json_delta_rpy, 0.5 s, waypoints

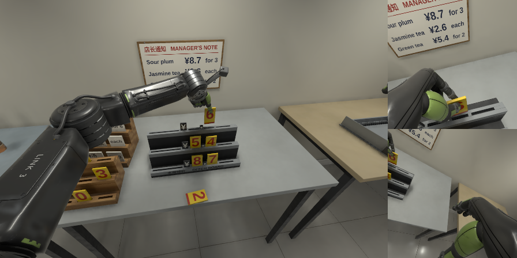R 411 -337 474, 0 0 -100, 100 0 0, 96, tips 15 -12 123, 21 106 124, 4 106 125, -13 107 122, -28 104 102. L 700 35 262, 22 -39 -89, -91 -41 -4, 0, tips 15 -36 124, 17 -52 126, 7 -45 64, -10 -42 57, -22 -41 52. Base. Head 9 37. Camera 110 11 604, 79 12 -61, 15 -99 0

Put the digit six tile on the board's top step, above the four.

{"right": {"position": {"x": 0.8, "y": -1.1, "z": -0.6}}, "left": {"position": {"x": -1.4, "y": 0.3, "z": -19.9}, "rotation": {"roll": 0.2, "pitch": -0.2, "yaw": -0.9}, "thumb": {"thumb_x": 1.4, "thumb_y": -6.6, "thumb_z": -1.7}, "index": {"index_x": 0.8, "index_y": 7.3, "index_z": -2.8}, "middle": {"middle_x": 0.0, "middle_y": -0.1, "middle_z": 0.0}, "ring": {"ring_x": -0.5, "ring_y": 0.5, "ring_z": 0.6}, "little": {"little_x": 0.8, "little_y": 0.9, "little_z": 0.5}}, "base": {"forward": 0.2, "left": -0.7, "turn_left": 0.0}}
